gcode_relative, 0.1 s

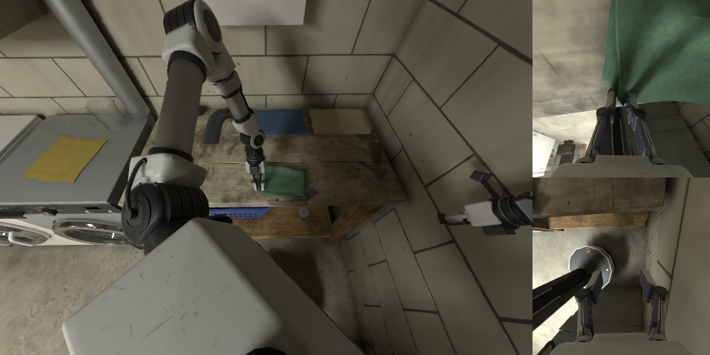R 584 -185 1040, 0 26 -96, 72 -67 -18, 60. L 359 338 890, -19 -31 -93, 62 -77 13, 16. Camera 106 49 1551, 39 38 -84, 70 -72 0

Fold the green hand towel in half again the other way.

T2 G91 G1 X-0.9 Y1.6 Z0.3 A-0.6 B-0.6 C-0.1 S13.1
